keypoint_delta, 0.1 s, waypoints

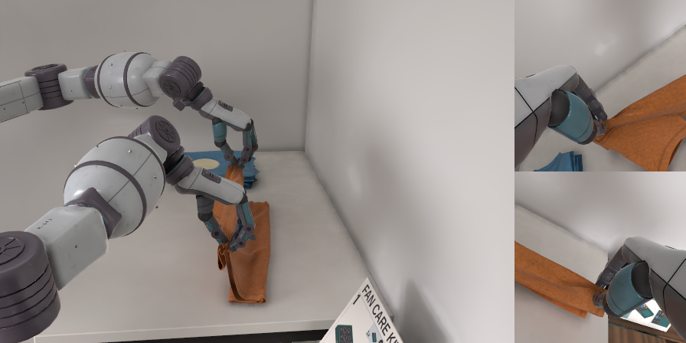R -43 644 1179, 12 99 -1, 99 -12 -5, 1, tips 22 50 151, 27 72 154, 6 71 154. L -35 629 1565, 12 99 0, -99 12 0, 0, tips 19 -52 151, 28 -69 154, 6 -68 153. Base. Camera 775, 1 39 92, 100 -3 0

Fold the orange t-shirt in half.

R528481500505500499496501500t502524490i501479491m500492497 L532480500495501500504501500t505476489i501521491m500508496
